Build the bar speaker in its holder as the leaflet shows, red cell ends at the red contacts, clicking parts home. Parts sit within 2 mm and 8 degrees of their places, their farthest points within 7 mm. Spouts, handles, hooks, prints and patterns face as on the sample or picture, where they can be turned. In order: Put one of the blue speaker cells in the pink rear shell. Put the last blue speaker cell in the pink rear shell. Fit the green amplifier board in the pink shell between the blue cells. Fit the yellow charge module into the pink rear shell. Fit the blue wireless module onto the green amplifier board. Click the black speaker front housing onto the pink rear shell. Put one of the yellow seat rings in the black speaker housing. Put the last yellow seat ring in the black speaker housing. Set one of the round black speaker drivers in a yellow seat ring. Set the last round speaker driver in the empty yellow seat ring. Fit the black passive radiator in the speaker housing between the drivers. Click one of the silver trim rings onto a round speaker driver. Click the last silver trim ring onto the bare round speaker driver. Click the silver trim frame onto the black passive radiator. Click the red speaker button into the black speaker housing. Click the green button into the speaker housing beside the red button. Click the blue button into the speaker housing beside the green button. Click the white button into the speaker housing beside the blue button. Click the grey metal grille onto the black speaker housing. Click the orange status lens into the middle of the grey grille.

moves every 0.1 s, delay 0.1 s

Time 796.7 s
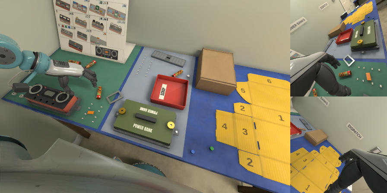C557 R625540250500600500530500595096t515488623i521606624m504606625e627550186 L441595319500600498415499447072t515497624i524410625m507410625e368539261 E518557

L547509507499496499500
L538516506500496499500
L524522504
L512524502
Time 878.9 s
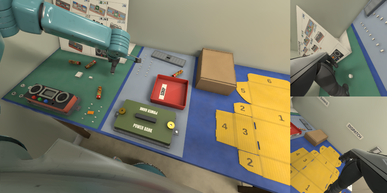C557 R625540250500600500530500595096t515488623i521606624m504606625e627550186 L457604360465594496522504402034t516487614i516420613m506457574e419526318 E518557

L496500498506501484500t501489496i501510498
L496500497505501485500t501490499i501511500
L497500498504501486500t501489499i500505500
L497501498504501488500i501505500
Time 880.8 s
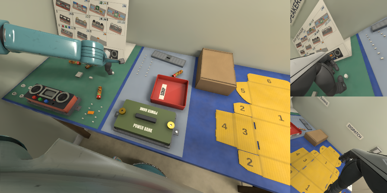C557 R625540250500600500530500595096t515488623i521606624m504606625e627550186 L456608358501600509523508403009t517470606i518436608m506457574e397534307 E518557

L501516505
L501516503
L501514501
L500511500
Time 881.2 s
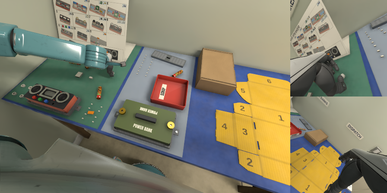C557 R625540250500600500530500595096t515488623i521606624m504606625e627550186 L456614360501600509523508403009t517470606i518436608m506457574e399536309 E518557

L500507500
L500503500
hold
hold
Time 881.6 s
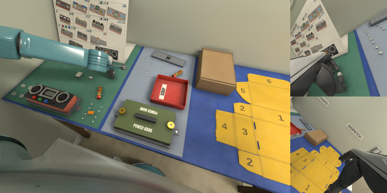C557 R625540250500600500530500595096t515488623i521606624m504606625e627550186 L456618360501600509523508403009t517470606i518436608m506457574e400538310 E518557

Lt500495500i500505500
hold
hold
Li501505500
Lt501499500i501505500
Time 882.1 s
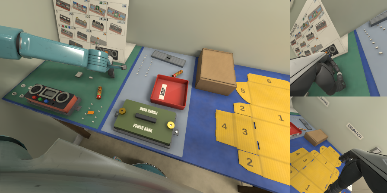C557 R625540250500600500530500595096t515488623i521606624m504606625e627550186 L456618360501600509523508403002t517466606i518441608m506457574e400538310 E518557

Lt500498500i500502500
Lt501500499i500501499m500500499
Lt500498498i500502498m500500497
hold
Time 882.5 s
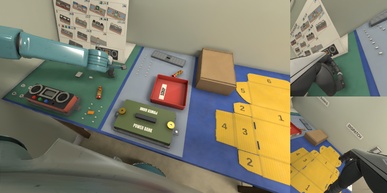C557 R625540250500600500530500595096t515488623i521606624m504606625e627550186 L456617360501600509523508403001t518466606i518443608m506457574e400538310 E518557

Lt500496498i501504498m500500497
Li501505498m500500497
Lm500500497
Lt500497499i500504499m500500497
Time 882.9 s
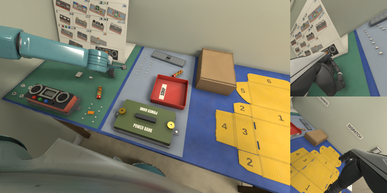C557 R625540250500600500530500595096t515488623i521606624m504606625e627550186 L456617360501600509523508403001t518466606i519443608m506457570e400538310 E518557

L500500500m500500497
L500499500m500500497
L500498500m500499498
L500496500
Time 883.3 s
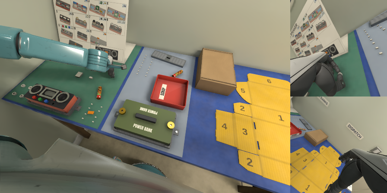C557 R625540250500600500530500595096t515488623i521606624m504606625e627550186 L456617360501600509523508403001t517466606i518443608m507457566e400538309 E518557

L500494500
L500492500
L500492500
hold
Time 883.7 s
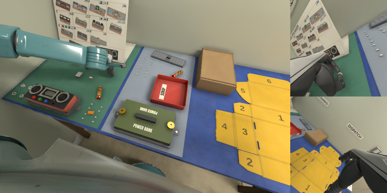C557 R625540250500600500530500595096t515488623i521606624m504606625e627550186 L456614360501600509523508403001t517466606i518443608m507456566e399537309 E518557

hold
hold
L499488500e497492498
L498476499500501500500e493487495
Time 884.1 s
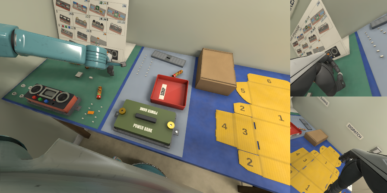C557 R625540250500600500530500595096t515488623i521606624m504606625e627550186 L456613360501600509523508403001t517466606i518443608m507456566e399537309 E518557

L494468493500503500500e485487488
L488467488500505500500e476491480
L484474484500511500500e469495472
L481485481500516500500i501504497e466501466
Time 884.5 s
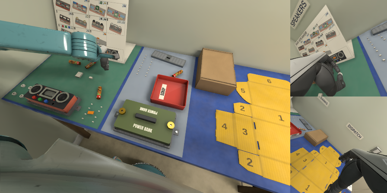C557 R625540250500600500530500595096t515488623i521606624m504606625e627550186 L453600357502600509517509402001t517466606i518443608m507456566e392532304 E518557

L479494479500519500500m500500499
L477498476500519500500
L475499474500519500500t500496498i501505497
L474500473499519500500t500495498m500499499
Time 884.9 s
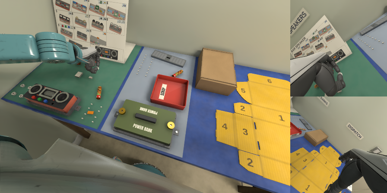C557 R625540250500600500530500595096t515488623i521606624m504606625e627550186 L444597347504600508490509401002t517466606i519443608m507456565e378534287 E518557

L475500474499519500500t501496498m500499498
L475500475500519500500t501495498
L474501474500520500500i501506497
L474501474500520500500t500494497i501507496
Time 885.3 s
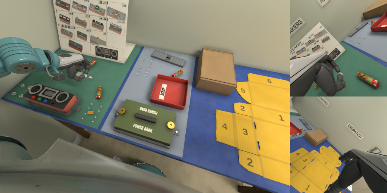C557 R625540250500600500530500595096t515488623i521606624m504606625e627550186 L433597336507600507464509407002t518466607i519443608m507455563e368542264 E518557

L474500475499519500500t500493496e497509457
L475500475499519500500
L475500474500520500500
L475501474500520500500
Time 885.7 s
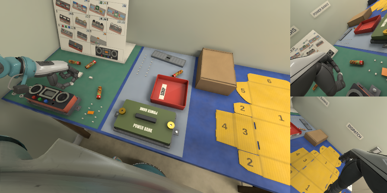C557 R625540250500600500530500595096t515488623i521606624m504606625e627550186 L423597325509600504440509421002t517466606i518443608m507455563e367547245 E518557

L475501474500520500500e504507476
L477501476499519500500e504510481
L480502479500517500500e503506486
L484503482500515500500e503505492
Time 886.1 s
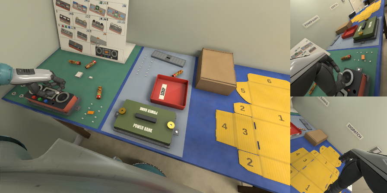C557 R625540250500600500530500595096t515488623i521606624m504606625e627550186 L413598314510599502421509440002t517466606i518443608m507455563e369549233 E518557

L487506486500512500500t500494497
L489508489499508500500t500496498i501504498
L493511492499504501500t500497498m500500501
L497511496m500501501
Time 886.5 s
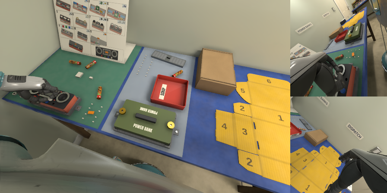C557 R625540250500600500530500595096t515488623i521606624m504606625e627550186 L408601309511599500413509452002t517466606i519443608m507455563e370551230 E518557

L499508499t500497499m500501502
L499503500
hold
hold
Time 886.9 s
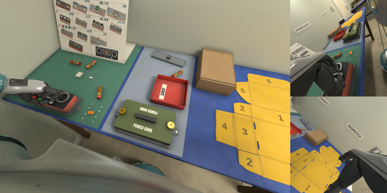C557 R625540250500600500530500595096t515488623i521606624m504606625e627550186 L407603308510600500412509453001t517466607i519444608m507456565e370551230 E518557

hold
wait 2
L501503501
L501506502
L500506501
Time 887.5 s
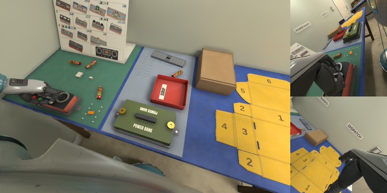C557 R625540250500600500530500595096t515488623i521606624m504606625e627550186 L407604308510600500412508453002t517466607i519444608m507456565e370551230 E518557

L500505500
L500504500
L500504500t500496498
Lt501495497
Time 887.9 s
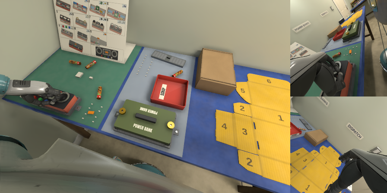C557 R625540250500600500530500595096t515488623i521606624m504606625e627550186 L407606309510600500412509453002t517467607i519444607m507456565e370552231 E518557

Lm500499499
Lt501494497i501505499m500499498
Lt501493496i501505498
Lt501492496i501506498
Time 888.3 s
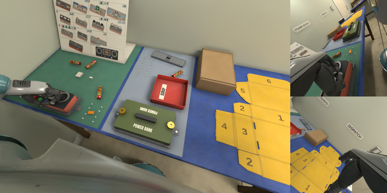C557 R625540250500600500530500595096t515488623i521606624m504606625e627550186 L407606309510600500412509453002t517467607i519444607m507455564e370552231 E518557

L500504500t501487493i501511495m500501501
L501506500t502480488i503517490
L500507500500500501500t503479487i504518489
L500509500t503478486m500499499
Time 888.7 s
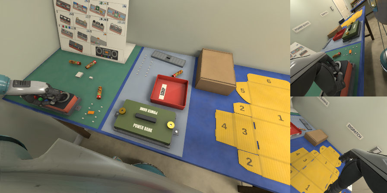C557 R625540250500600500530500595096t515488623i521606624m504606625e627550186 L407606309510600500412509453002t517466607i519444607m507456564e370552231 E518557

L500510500499500501500t503479486
L501511500
L501512501
L501513501499500501500t502481488i502514494
